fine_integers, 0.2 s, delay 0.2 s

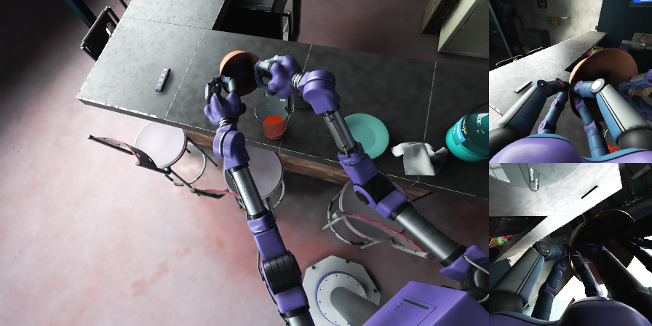R 949 -238 309, 91 14 -40, 32 38 87, 3, tips 0 -11 177, 10 1 178, 1 11 177, -10 -1 177. L 987 -98 335, 86 -48 -17, -22 -66 72, 7, tips 0 13 179, 13 -1 179, 1 -13 179, -12 1 179. Camera 415 100 1096, 35 -9 -93, -61 -78 -15
94905,-23794,30888,10874,17901,8795,282,0,-1142,17681,1028,75,17785,111,1099,17651,-1033,-122,17690,98734,-9842,33538,19191,2989,12850,667,0,1305,17877,1289,-100,17895,140,-1323,17860,-1228,70,17859

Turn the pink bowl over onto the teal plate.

94894,-23813,30907,10880,17892,8791,0,0,1319,15899,-2776,-123,14682,-7,-2392,14904,2536,-10,14715,98731,-9825,33552,19180,2999,12847,4139,0,3116,17818,2869,4,17828,6,-3008,17817,-3115,-17,17795
